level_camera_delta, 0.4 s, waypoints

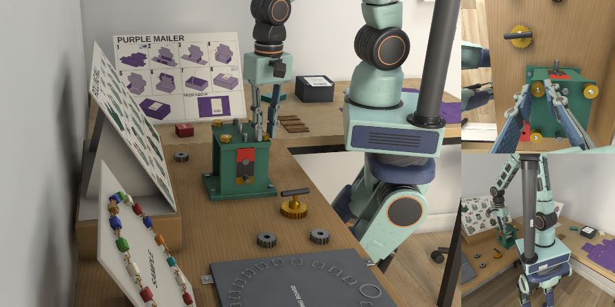R 92 460 1175, 0 100 0, -87 0 -49, 24. Base. Camera 633, 1 41 91, 100 -3 0

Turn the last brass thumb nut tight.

R500500500499602500495 B500500500
